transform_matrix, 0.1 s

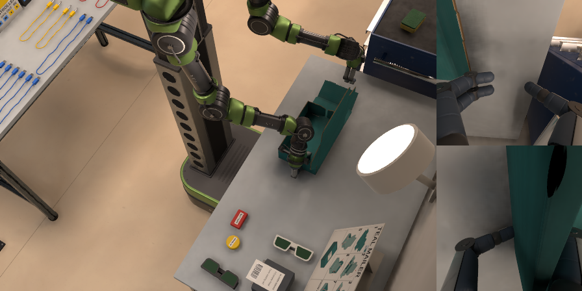R 451 -120 2, 9 11 -99, 2 99 11, 4, tips 0 1 127, 12 22 129, -12 22 129. L 465 357 58, 13 -3 -99, 3 100 -3, 45, tips 0 32 130, 12 -30 131, -12 -30 131. Base. Camera 821 -953 1832, -34 37 -86, 85 51 -12
right matrix: -0.996 0.019 0.091 0.451 0.029 0.994 0.107 -0.120 -0.088 0.109 -0.990 0.002; gripper: 0.004; thumb: 0.000 0.001 0.127; index: 0.012 0.022 0.129; middle: -0.012 0.022 0.129
left matrix: -0.992 0.033 0.126 0.465 0.029 0.999 -0.034 0.357 -0.127 -0.030 -0.991 0.058; gripper: 0.045; thumb: 0.000 0.032 0.130; index: 0.012 -0.030 0.131; middle: -0.012 -0.030 0.131
base: 0.000 0.000 0.000

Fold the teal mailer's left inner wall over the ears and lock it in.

right matrix: -0.996 0.020 0.088 0.450 0.029 0.994 0.102 -0.119 -0.086 0.104 -0.991 -0.002; gripper: 0.000; thumb: 0.000 0.006 0.124; index: 0.012 0.016 0.128; middle: -0.012 0.016 0.128
left matrix: -0.993 0.024 0.112 0.466 0.022 1.000 -0.019 0.356 -0.112 -0.016 -0.994 0.037; index: 0.012 -0.031 0.131; middle: -0.012 -0.031 0.131
